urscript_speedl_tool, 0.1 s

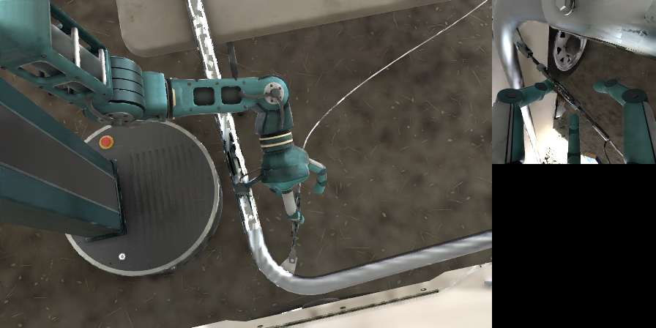R 114 864 133, 34 83 -43, 9 43 90, 72, tips 0 -45 152, 38 22 153, -38 22 152. Camera 1618, 0 97 23, 100 0 0

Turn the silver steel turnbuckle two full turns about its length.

speedl(in_tool([0.000, 0.000, 0.000, 0.00, 0.00, 0.00]), a=5)
rq_move(130)
set_thumb([0.000, 0.000, 0.000])
set_index([0.000, 0.000, 0.000])
set_middle([0.000, 0.000, 0.000])
